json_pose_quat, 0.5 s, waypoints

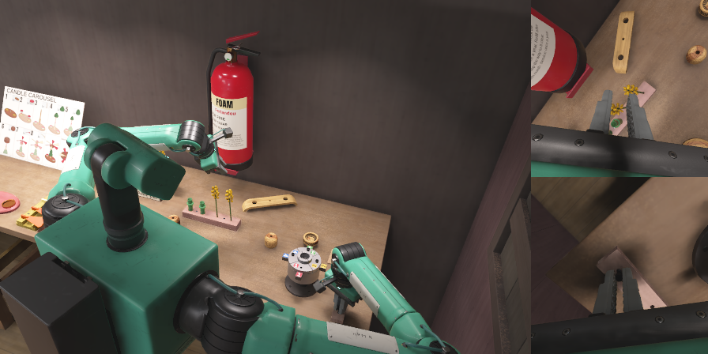R 487 -321 37, 0 -1 -100, 26 96 -1, 9. L 591 192 269, 57 -7 -82, -64 -65 -40, 19. Base. Camera -334 -578 1085, 68 44 -58, 56 -83 3
{"right": {"position": [0.487, -0.321, 0.037], "rotation": [0.003, 0.133, 0.991, -0.003], "gripper": 0.009}, "left": {"position": [0.591, 0.192, 0.269], "rotation": [0.096, -0.863, 0.405, -0.286], "gripper": 0.019}, "base": [0.000, 0.000, 0.000]}

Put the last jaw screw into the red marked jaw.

{"right": {"position": [0.489, -0.270, 0.136], "rotation": [0.002, 0.005, 1.000, -0.005], "gripper": 0.000}}
